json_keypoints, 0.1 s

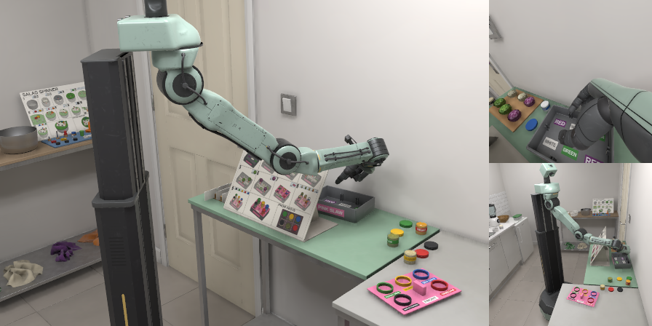R 609 406 134, -60 31 -74, 55 83 -9, 27, tips 19 24 149, 20 88 150, 8 52 89, -13 49 79. Base. Camera 312 -1555 891, -3 94 -33, 100 2 -4
{"arm": {"points": [680.7, 368.9, 222.4, 596.4, 386.7, 135.7, 622.1, 425.8, 131.5], "thumb": [19.5, 24.1, 148.5], "index": [19.8, 88.4, 150.0], "middle": [8.3, 52.0, 88.9], "ring": [-13.4, 48.9, 79.3]}, "base": [0.0, 0.0, 0.000]}

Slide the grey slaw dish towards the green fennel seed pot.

{"arm": {"points": [680.8, 368.6, 219.8, 596.3, 386.2, 133.1, 622.4, 425.9, 128.9], "thumb": [19.6, 24.6, 148.6], "index": [19.8, 88.0, 150.0], "middle": [8.2, 52.2, 88.9], "ring": [-13.5, 48.8, 79.4]}}
